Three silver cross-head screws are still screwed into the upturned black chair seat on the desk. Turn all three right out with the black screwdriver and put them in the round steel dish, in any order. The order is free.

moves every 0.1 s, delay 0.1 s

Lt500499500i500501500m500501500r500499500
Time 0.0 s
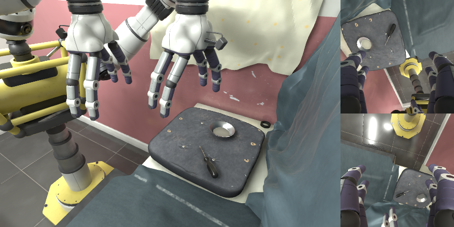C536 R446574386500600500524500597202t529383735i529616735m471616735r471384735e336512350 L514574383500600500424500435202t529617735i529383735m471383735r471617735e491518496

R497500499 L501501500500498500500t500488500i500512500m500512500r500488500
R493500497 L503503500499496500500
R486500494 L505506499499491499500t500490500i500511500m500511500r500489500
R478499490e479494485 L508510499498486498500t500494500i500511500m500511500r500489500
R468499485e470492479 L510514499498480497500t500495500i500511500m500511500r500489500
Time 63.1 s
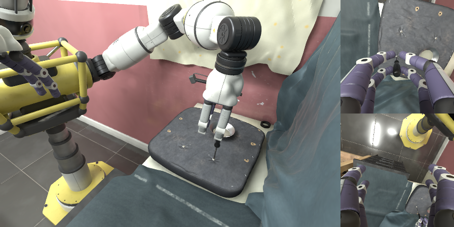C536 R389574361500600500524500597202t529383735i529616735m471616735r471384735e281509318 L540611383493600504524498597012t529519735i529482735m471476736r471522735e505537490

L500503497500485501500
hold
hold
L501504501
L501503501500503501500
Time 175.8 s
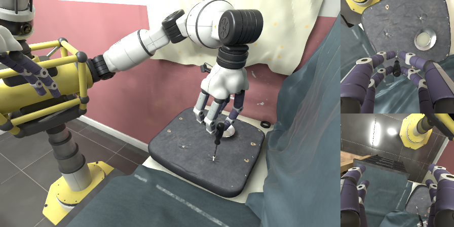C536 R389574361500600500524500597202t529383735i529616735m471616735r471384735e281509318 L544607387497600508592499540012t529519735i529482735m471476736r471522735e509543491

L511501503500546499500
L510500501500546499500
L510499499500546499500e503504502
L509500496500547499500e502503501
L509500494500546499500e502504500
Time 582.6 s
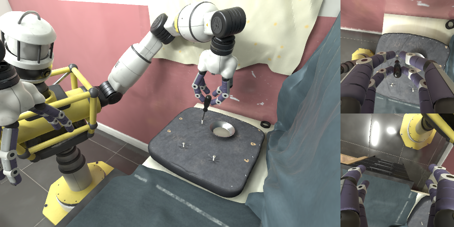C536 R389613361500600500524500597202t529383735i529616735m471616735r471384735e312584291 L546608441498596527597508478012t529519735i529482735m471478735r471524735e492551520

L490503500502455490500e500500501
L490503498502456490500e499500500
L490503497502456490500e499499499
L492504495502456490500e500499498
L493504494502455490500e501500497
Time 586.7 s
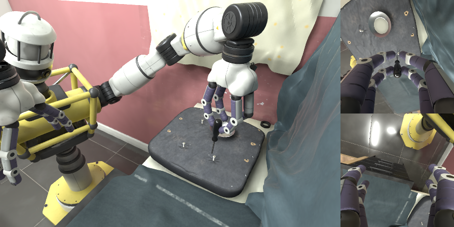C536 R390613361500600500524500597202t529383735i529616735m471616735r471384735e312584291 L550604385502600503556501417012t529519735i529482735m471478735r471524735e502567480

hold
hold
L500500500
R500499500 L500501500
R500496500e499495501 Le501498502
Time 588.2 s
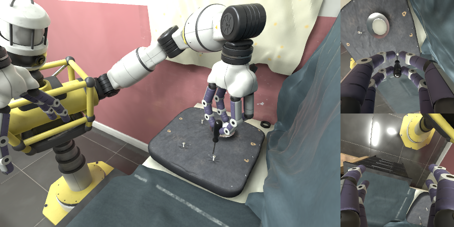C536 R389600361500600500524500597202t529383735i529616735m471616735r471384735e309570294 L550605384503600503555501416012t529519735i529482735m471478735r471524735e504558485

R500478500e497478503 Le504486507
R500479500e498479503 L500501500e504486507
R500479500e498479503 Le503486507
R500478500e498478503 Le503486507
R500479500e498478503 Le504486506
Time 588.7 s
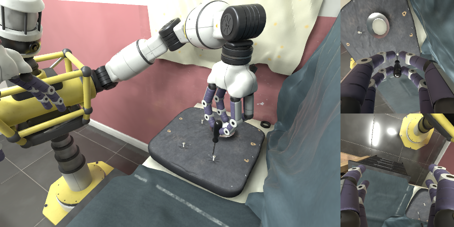C536 R389588361500600500524500597202t529383735i529616735m471616735r471384735e308559295 L550605384503600503555501416012t529519735i529482735m471478735r471524735e505550488

R501480499e498478502 L500499500e504486506
R501481499e498479502 Le503486506
R500481500e498480502 Le503486506
R500482500e498481501 Le503486506
R500484500e498483501 Le503488505
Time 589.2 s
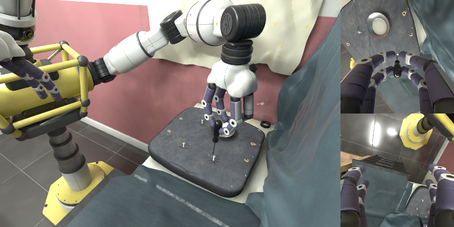C536 R389576361500600500524500597202t529383735i529616735m471616735r471384735e307547297 L550605384503600503555501416012t529519735i529482735m471478735r471524735e507543491

R500486499e499485501 L500499500e503490504
R500489500e499489501 L500499500e502492503
R500490500e499490501 Le502493503
R500492500e500492501
R500494500e500495500 L500498500
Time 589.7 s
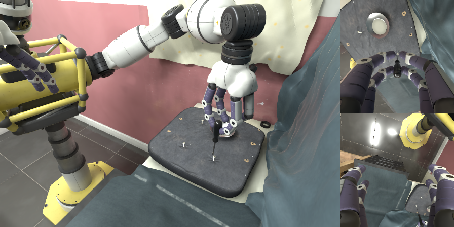C536 R389570361500600500524500597202t529383735i529616735m471616735r471384735e307540297 L550605384503600503555500416012t529519735i529482735m471478735r471524735e508537492

R500497499e500497500
hold
R500499500
hold
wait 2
L502500501499500501500
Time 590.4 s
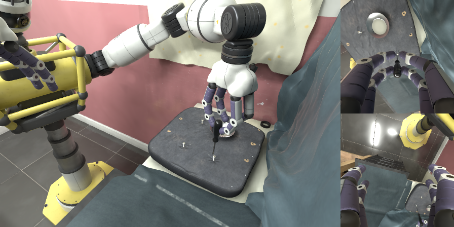C536 R389568361500600500524500597202t529383735i529616735m471616735r471384735e306538297 L550604384503600502555500416012t529519735i529482735m471478735r471524735e508536493

L505501502
L507502503498500501500
R500500500 L506502503498500501500
L504503502
L501503500
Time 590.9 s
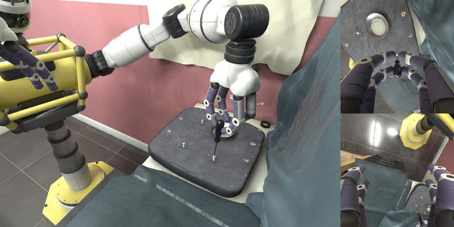C536 R390568361500600500524500597202t529383735i529616735m471616735r471384735e306538297 L552606386501600500555499416012t529519735i529482735m471478735r471524735e510538495

hold
hold
hold
hold
hold
L500501500
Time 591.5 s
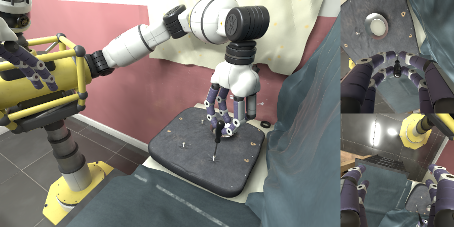C536 R389568361500600500524500597202t529383735i529616735m471616735r471384735e306538297 L553606385502600500555499416012t529519735i529482735m471478735r471524735e510538495

L500503500
L500503500
L500503501
hold
L500501500
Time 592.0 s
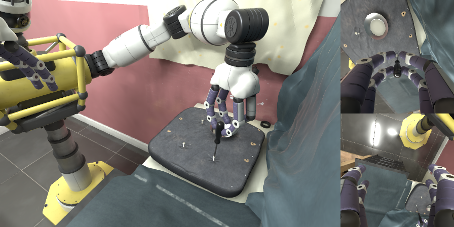C536 R389568361500600500524500597202t529383735i529616735m471616735r471384735e306538297 L553608386502600500555499416012t529519735i529482735m471478735r471524735e510539495

L500501499
L500502500
L500502500
L500502500
L500500500
hold
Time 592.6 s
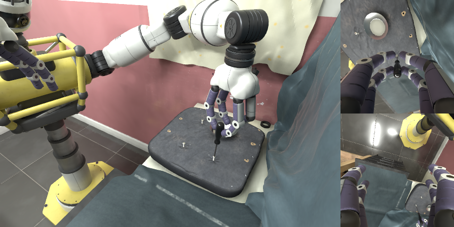C536 R389568361500600500524500597202t529383735i529616735m471616735r471384735e306538297 L553608385501600500555499416012t529519735i529482735m471478735r471524735e511539495

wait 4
L500501500
L500502500500498500500
L498503502500488500500
L496503505500476500500
L494503506500465500500
L492503506500457500500e496490507
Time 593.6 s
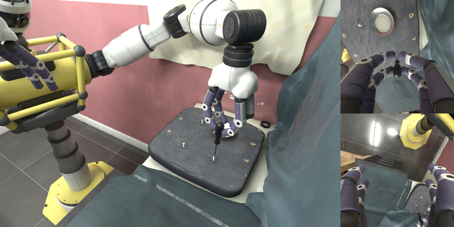C536 R389568361500600500524500597202t529383735i529616735m471616735r471384735e306538297 L551608387501600500578499438012t529519735i529482735m471478735r471524735e510538498

L490503505500453500500e494487505
L489503503501452501500e493488503
L489503501501453501500e493488500
L489503499501453501500e493489497
L489503498501454500500e493490497
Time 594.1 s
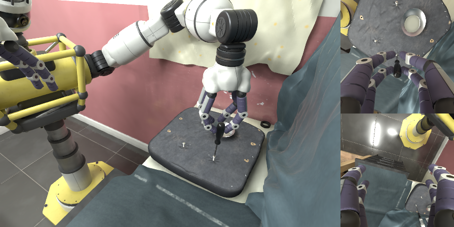C536 R389568361500600500524500597202t529383735i529616735m471616735r471384735e306538297 L545608388501600501599499512012t529519735i529482735m471478735r471524735e507532499

L491503497501459500500e499500497
L493503496501467501500e507513498
L498503497500481501500e509515498
L500503499500493501500
hold
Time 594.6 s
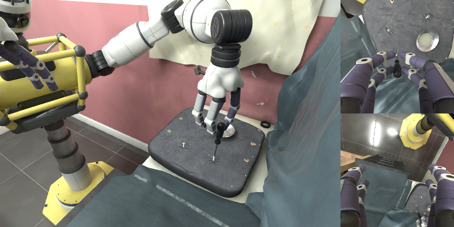C536 R389568361500600500524500597202t529383735i529616735m471616735r471384735e306538297 L542608387500600501576499565012t529519735i529482735m471478735r471524735e508533499

hold
L500503497503498500500
L498504493505494499500
L496504489506484498500
L495504488505474498500
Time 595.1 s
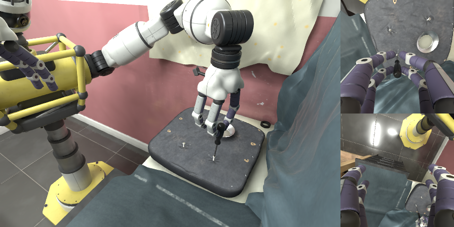C536 R389568361500600500524500597202t529383735i529616735m471616735r471384735e307538297 L541608385501600504572497570012t529519735i529482735m471478735r471524735e507533495

L496505488504467498500
L496505489503463497500
L497505491501466497500
L499505493500474498500
L501505497500485499500
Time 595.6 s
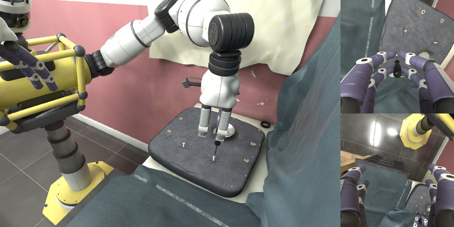C536 R389568361500600500524500597202t529383735i529616735m471616735r471384735e306538297 L539608379501600509516491598012t529519735i529482735m471478735r471524735e501529483

hold
L500504501500499501500m500548475
hold
hold
hold
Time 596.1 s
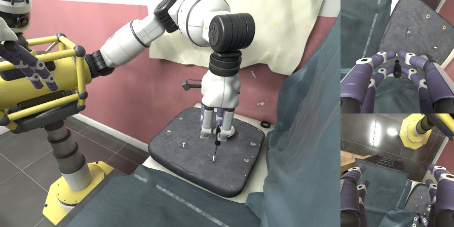C536 R389568361500600500524500597202t529383735i529616735m471616735r471384735e306538297 L539608379501600509512491599012t529519735i529482735m471478735r471524735e501528483

L501502501501505501500
L501499503501513502500
L503499506501527503500
L505499510501540503500
L506499511501546504500
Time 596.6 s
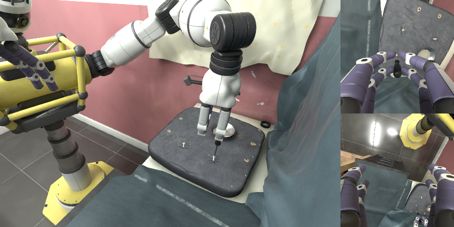C536 R389568361500600500524500597202t529383735i529616735m471616735r471384735e306538297 L540608382501599510549491586012t529519735i529482735m471478735r471524735e504531486

L508499509501547504500
L509500507501546504500
L510500505501546504500
L510501503501541503500
L508502502501531502500
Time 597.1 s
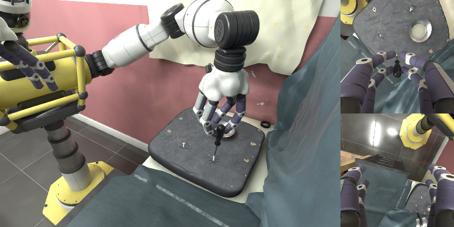C536 R389568361500600500524500597202t529383735i529616735m471616735r471384735e306538297 L544608385502600510597496525012t529519735i529482735m471478735r471524735e508537489

L506503501500526502500
L508504499500534502500e503505499
L510504498501541503500
L510504496501545503500
L510504495501542503500
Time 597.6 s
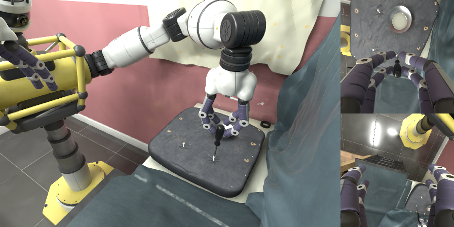C536 R389568361500600500524500597202t529383735i529616735m471616735r471384735e306538297 L549608384502600508587502451012t529519735i529482735m471478735r471524735e510542488

L507504495501535502500
L504504495501524501500
L502503497501512500500
hold
hold
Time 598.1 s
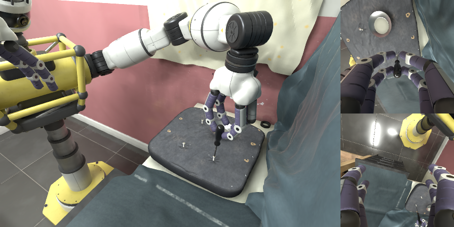C536 R389568361500600500524500597202t529383735i529616735m471616735r471384735e306538297 L552608383502600508562505422012t529519735i529482735m471478735r471524735e511544485

L501501498500510500500
L502500495500522501500
L503500492501533502500e497501490
L503500490501542503500
L502500488501546503500
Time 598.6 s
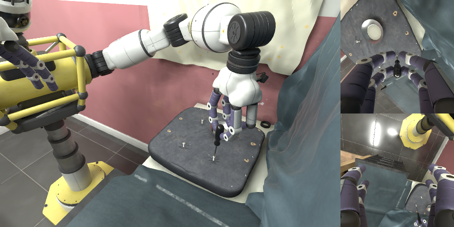C536 R389568361500600500524500597202t529383735i529616735m471616735r471384735e307538297 L553608380502600508528507404012t529519735i529482735m471478735r471524735e511545483

L500502488500546503500m500548474
L498501489500546503500
L496501490501545503500
L494501490501547504500e497502491
L492501490501549504500
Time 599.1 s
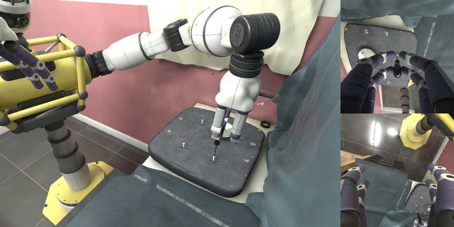C536 R390568361500600500524500597202t529383735i529616735m471616735r471384735e307538297 L552608374502600507444507417012t529519735i529482735m471478735r471524735e510549477

L490500492500549504500
L489501495500547504500
L489501497501548504500
L488500498501548504500
L490501500501541504500e500500502
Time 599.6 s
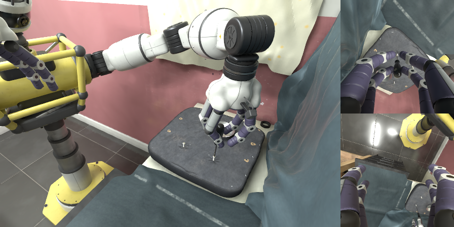C536 R390568361500600500524500597202t529383735i529616735m471616735r471384735e306538297 L546609371501600507400501495012t529519735i529482735m471478735r471524735e510551474

L493502502501530503500e501501501
L498502501500509501500e501501502
L503504499500488500500
L508504500500468498500e497495498
L512504500500455497500e496493498
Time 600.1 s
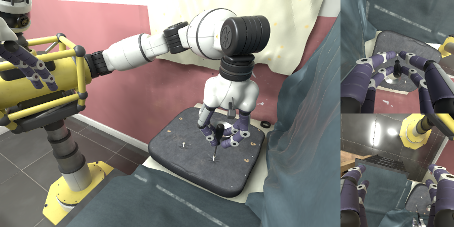C536 R389568361500600500524500597202t529383735i529616735m471616735r471384735e306538297 L544609371500600508401499517012t529519735i529482735m471478735r471524735e510552475

L513504502499449496500e498494502
L513503504499448495500
L511503507499450495500
L510503508499451495500
L509503510499450495500
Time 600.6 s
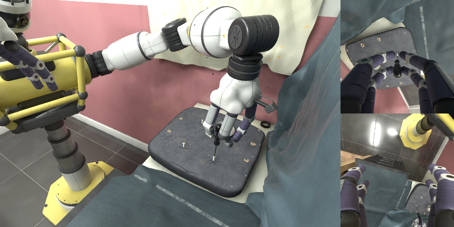C536 R389568361500600500524500597202t529383735i529616735m471616735r471384735e307538297 L550609373501600508428506431012t529519735i529482735m471478735r471524735e509548474

L507503511499452496500e502494513
L505503512499452496500e501492517
L502503512499453495500
L500503512499453495500
L498503511499454496500
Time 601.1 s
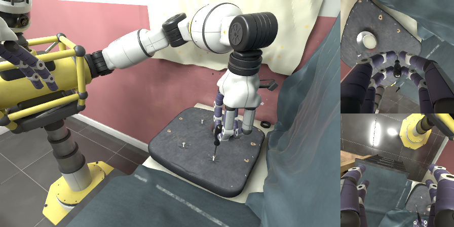C536 R389568361500600500524500597202t529383735i529616735m471616735r471384735e306538297 L553608379503600508510507401012t529519735i529482735m471478735r471524735e509545480

L497503511500454496500
L495503510500455496500e498490511
L493504508500456497500e498491508
L492504508500455497500e498492508
L491504506500455496500e497491506
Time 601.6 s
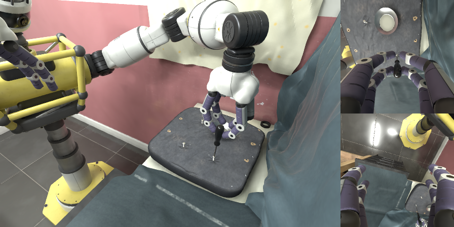C536 R389568361500600500524500597202t529383735i529616735m471616735r471384735e306538297 L549608384503600508586502449012t529519735i529482735m471478735r471524735e509539488

L490504504500455496500e496491504
L490504502500454497500e495491501
L490504500500454497500m500548475e495491499
L490504498500454497500e494490497
L490504496500453497500
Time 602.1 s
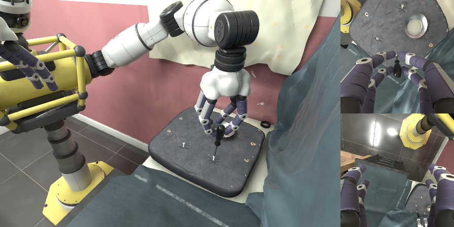C536 R389568361500600500524500597202t529383735i529616735m471616735r471384735e307538297 L544608385503600509597495524012t529519735i529482735m471478735r471524735e507535490

L491504494500453497500
L492505492500451497500
L493505491500452497500
L495505492500457497500e490491488
L497505493500466498500e491492489
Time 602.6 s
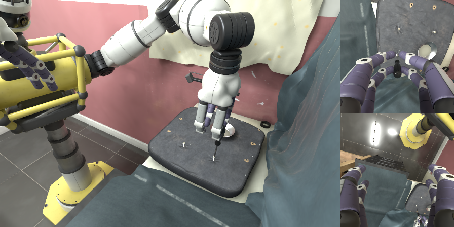C536 R389568361500600500524500597202t529383735i529616735m471616735r471384735e307538297 L539608381501600509535491593012t529519735i529482735m471478735r471524735e501528485

L500504495500479499500
L501504498500490500500
hold
hold
hold
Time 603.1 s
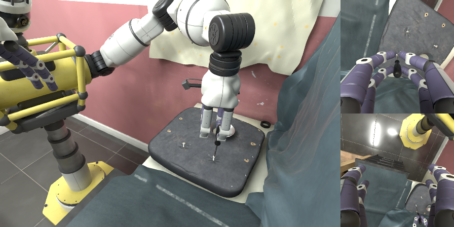C536 R389568361500600500524500597202t529383735i529616735m471616735r471384735e307538297 L538608379501600509516491598012t529519735i529482735m471478735r471524735e500527483

L501503501
L501502501
L501500500
L501498500
L500497500
L500496501500500500500
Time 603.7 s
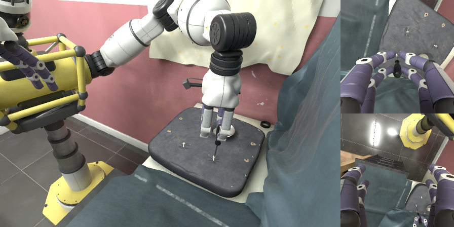C536 R390568361500600500524500597202t529383735i529616735m471616735r471384735e307538297 L539608379500600509517491598012t529519735i529482735m471478735r471524735e500527483

L500492502500505500500
L500488504500512500500
L498486508499523501500
L496486512499533503500
L494489516499541506500
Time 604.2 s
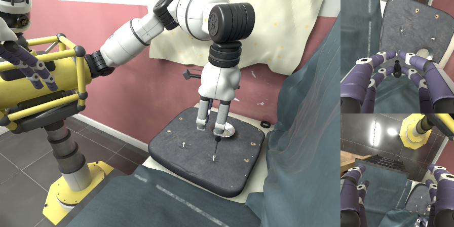C536 R389568361500600500524500597202t529383735i529616735m471616735r471384735e306538297 L538603382501600508542492590012t529519735i529482735m471478735r471524735e500526486

L493494516501544508500
L494499513505539510500
L495501509510532511500e499510473
L496504503515524510500m500548474
L497506499518517508500
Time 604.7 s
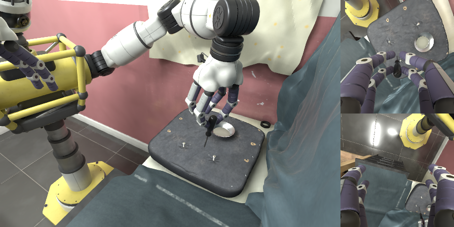C536 R390568361500600500524500597202t529383735i529616735m471616735r471384735e306538297 L535600389492598517591500540012t529519735i529482735m471478735r471524735e504531488

L497510497518512506500e483512440
L498514497516509503500e477503447
L498517498512506501500e481501463
L498519498507503499500e492503480
L500521499503501499500
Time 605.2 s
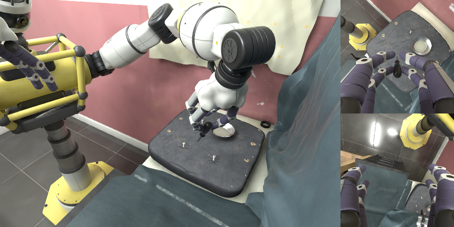C536 R389568361500600500524500597202t529383735i529616735m471616735r471384735e307538297 L533607390489589543597501522012t529519735i529482735m471478735r471524735e496536462

L501520498
L501517494
L502514490
L503515485
L504518481
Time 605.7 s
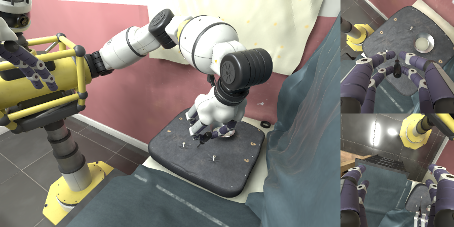C536 R389568361500600500524500597202t529383735i529616735m471616735r471384735e306538297 L534616386489589544597501522012t529519735i529482735m471478735r471524735e496541457

L505521480
L504522480
L504523481
L504525482
L504526485
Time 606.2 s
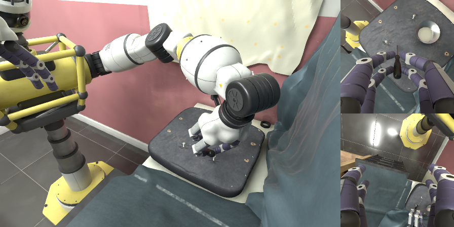C536 R389568361500600500524500597202t529383735i529616735m471616735r471384735e307538297 L537628375489589545597501523012t529519735i529482735m471478735r471524735e493553443

L503525488
L502523491
L501520493
L501515495
L501510497
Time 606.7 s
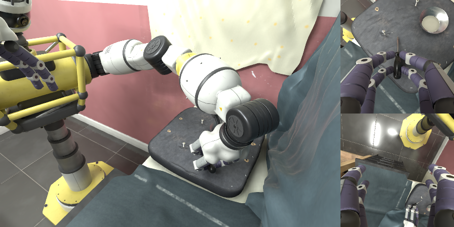C536 R389568361500600500524500597202t529383735i529616735m471616735r471384735e307538297 L538640371489589545597501522012t529519735i529482735m471478735r471524735e492561438

L501506498
L501504499
hold
hold
hold
hold
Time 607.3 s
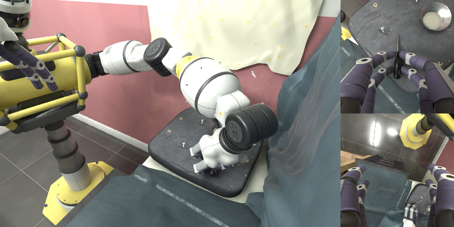C536 R389568361500600500524500597202t529383735i529616735m471616735r471384735e306538297 L538641370490589544598500522012t529519735i529482735m471478735r471524735e492562438

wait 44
Lt500504500i500496500m500544475r500454475
Lt500516500i500484500m500532480r500466479
Lt500516500i500483500m500527482r500470481
Lm500525484r500473483
Lm500523487r500476486
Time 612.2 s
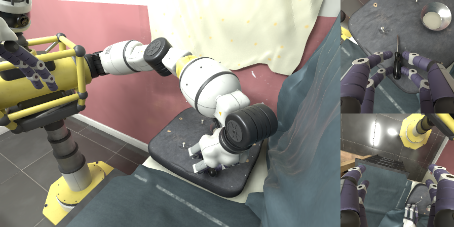C536 R389568361500600500524500597202t529383735i529616735m471616735r471384735e306538297 L538642370490589544598500522037t529532735i529470735m471477732r471523732e492562438

Lm500521489r500479489
Lm500519491r500481491
Lm500517493r500483493
Lm500515494r500485494
Lm500513496r500488496
Lm500511497r500490497
Lm500509498r500492498
Lm500507498r500494499
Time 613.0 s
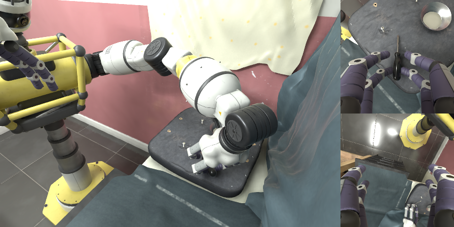C536 R389568361500600500524500597202t529383735i529616735m471616735r471384735e306538297 L538642370490589544598500522046t529535735i529464735m471476730r471523730e492562438

Lm500505499r500496500
Lm500502500r500498500
Lm500500501r500500501
Lm500498501r500502501
Lm500497501r500504501
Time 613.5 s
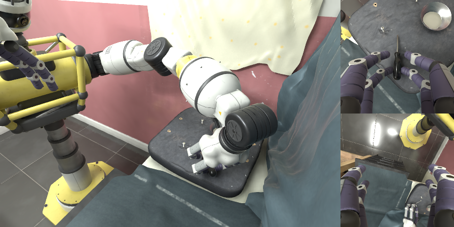C536 R389568361500600500524500597202t529383735i529616735m471616735r471384735e306538297 L538642370490589544598500522046t529535735i529464735m471475732r471525732e492562438

Lm500495502r500505502
Lm500493502r500507502
Lm500493502r500507502
Lm500495501
hold
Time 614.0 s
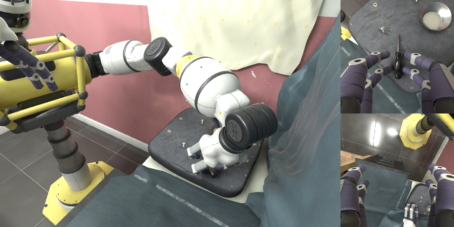C536 R389568361500600500524500597202t529383735i529616735m471616735r471384735e306538297 L538641370490589544598500522046t529535735i529464735m471468734r471533734e492562438

Lm500498500
L500498500
L500494500
L501488501500502500500
L502483503500505500500
L504481507500512500500
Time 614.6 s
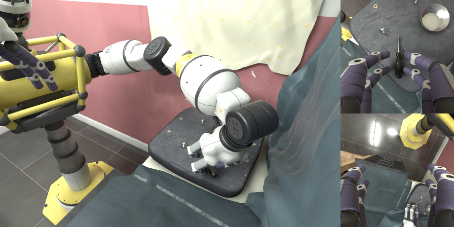C536 R389568361500600500524500597202t529383735i529616735m471616735r471384735e306538297 L538638371491589544598500520046t529535735i529464735m471464734r471535735e492559439

L507482511500520500500e501471519
L510488516500528500500
L512493519500534500500
L514498521499536500500
L514500521499537500500
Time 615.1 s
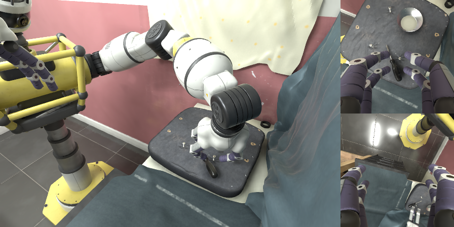C536 R389568361500600500524500597202t529383735i529616735m471616735r471384735e306538297 L544632378513589544596500471046t529535735i529464735m471464734r471535735e496543455

L511501517499532500500
L508503513499525501500e519497540
L506504508499516501500e517506529
L505505505500508501500
hold
